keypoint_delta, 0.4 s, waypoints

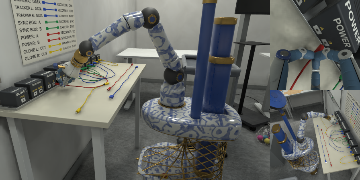R -383 324 963, -64 76 16, -14 -32 94, 1, tips 0 -9 134, 6 3 131, -7 6 134. Base. Camera 1156, 0 35 94, 100 -1 0

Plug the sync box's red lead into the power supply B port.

R493502503498499504499502495t500506496i496498498m508493494 B500500500
